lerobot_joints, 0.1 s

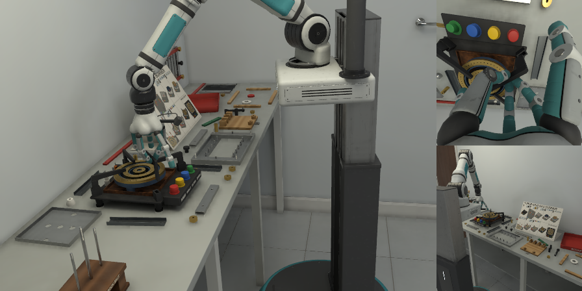R joints -28 44 95 0 40 -3, 564 267 167, 0 0 -100, 86 51 0, 5, tips 0 -10 146, 94 -31 142, 6 8 146, -6 8 146, -95 -31 142. Torso joints 869. Base. Camera 202 1596 735, 11 -92 -37, -99 -8 -8
{"j1.pos": -27.8, "j2.pos": 44.2, "j3.pos": 95.3, "j4.pos": 0.1, "j5.pos": 40.3, "j6.pos": -3.3, "grip.pos": 3, "thumb_x.pos": 0.0, "thumb_y.pos": -10.0, "thumb_z.pos": 146.0, "index_x.pos": 94.4, "index_y.pos": -30.8, "index_z.pos": 142.1, "middle_x.pos": 6.2, "middle_y.pos": 8.4, "middle_z.pos": 146.3, "ring_x.pos": -6.1, "ring_y.pos": 8.4, "ring_z.pos": 146.2, "little_x.pos": -94.8, "little_y.pos": -30.9, "little_z.pos": 142.3, "t1.pos": 868.8, "forward.pos": 0.0, "left.pos": 0.0, "turn_left.pos": 0.0}

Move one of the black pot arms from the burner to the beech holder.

{"j1.pos": -25.2, "j2.pos": 40.0, "j3.pos": 102.7, "j4.pos": 0.0, "j5.pos": 37.2, "j6.pos": 1.9, "grip.pos": 0, "thumb_x.pos": 0.0, "thumb_y.pos": 7.1, "thumb_z.pos": 134.6, "index_x.pos": 89.7, "index_y.pos": -29.2, "index_z.pos": 145.0, "middle_x.pos": -4.3, "middle_y.pos": -6.1, "middle_z.pos": 135.5, "ring_x.pos": 3.7, "ring_y.pos": -5.4, "ring_z.pos": 135.5, "little_x.pos": -90.5, "little_y.pos": -29.7, "little_z.pos": 144.7, "t1.pos": 868.8, "forward.pos": -0.1, "left.pos": 0.0, "turn_left.pos": 0.0}
